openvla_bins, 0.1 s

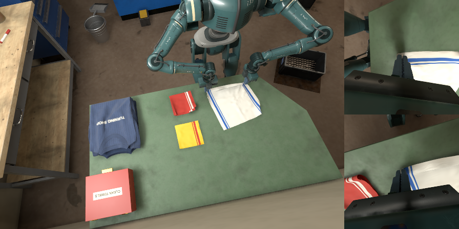R 227 -161 1158, 10 43 90, 98 -18 -2, 2. L 485 -214 1155, 9 43 90, 16 88 -44, 2. Base. Camera 1843, -8 -38 -92

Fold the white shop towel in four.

128 128 128 127 128 128 0 128 128 128 128 128 128 0 128 128 128
